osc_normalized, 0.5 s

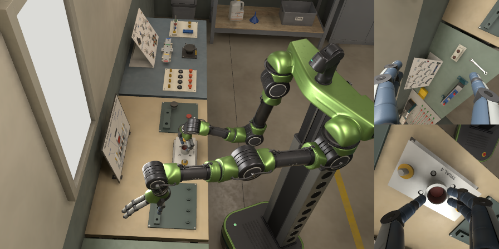R 454 -393 960, -4 2 -100, -30 96 3, 41, tips 0 -29 145, 12 29 146, -12 28 146. L 845 160 1351, 49 -4 -87, -87 -1 -49, 126, tips 0 75 145, 12 -74 147, -12 -74 147. Base. Camera 972 828 2561, -27 -63 -73, -93 35 4

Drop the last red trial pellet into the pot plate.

[-0.162, -0.350, 0.108, 0.000, 0.002, -0.013, 0.32, 0.000, 0.000, 0.000, 0.000, 0.000, 0.000, 0.000, 0.000, 0.000, 0.000, 0.000, 0.000, 0.000, 0.000, 0.000, -1.00, 0.000, 0.000, 0.000, 0.000, 0.000, 0.000, 0.000, 0.000, 0.000, 0.000, 0.000, 0.000]
